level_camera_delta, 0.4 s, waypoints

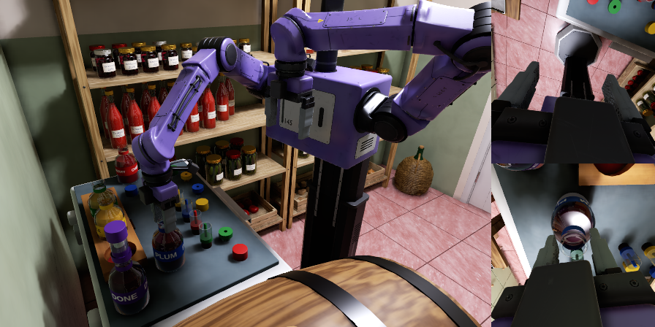R -206 517 659, 0 100 0, -66 0 75, 47. L 97 284 722, 0 100 0, -66 0 75, 94. Base. Camera 1522, 0 47 88, 100 0 0

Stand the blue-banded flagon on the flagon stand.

R500509500500500500499 L500500500 B500500500
